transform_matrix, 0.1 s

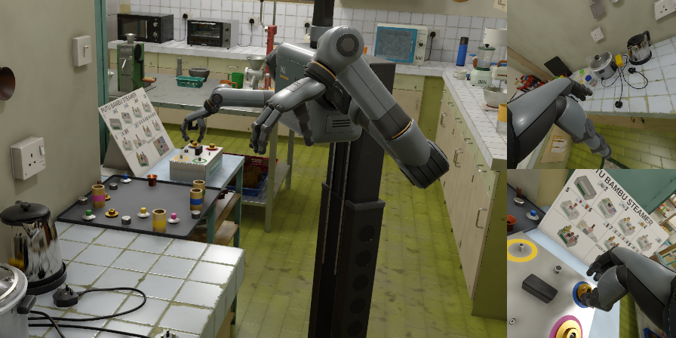R 213 -682 119, 4 -2 -100, 83 -56 4, 35, tips 17 21 123, 26 73 125, 6 72 124, -13 40 66. L 381 471 458, 0 0 -100, -100 0 0, 96, tips 17 13 122, 29 -106 123, 6 -107 125, -18 -107 121. Base. Camera 878 1476 791, -38 -87 -33, -92 38 5
right matrix: 0.559 0.828 0.042 0.213 0.829 -0.559 -0.016 -0.682 0.010 0.044 -0.999 0.119; gripper: 0.035; thumb: 0.017 0.021 0.123; index: 0.026 0.073 0.125; middle: 0.006 0.072 0.124; ring: -0.013 0.040 0.066
left matrix: 0.000 -1.000 0.000 0.381 -1.000 0.000 0.000 0.471 0.000 0.000 -1.000 0.458; gripper: 0.096; thumb: 0.017 0.013 0.122; index: 0.029 -0.106 0.123; middle: 0.006 -0.107 0.125; ring: -0.018 -0.107 0.121
base: 0.000 0.000 0.000

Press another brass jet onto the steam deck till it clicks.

right matrix: 0.529 0.847 0.043 0.247 0.848 -0.529 -0.015 -0.660 0.010 0.044 -0.999 0.133
left matrix: 0.000 -1.000 0.000 0.381 -1.000 0.000 0.000 0.472 0.000 0.000 -1.000 0.458
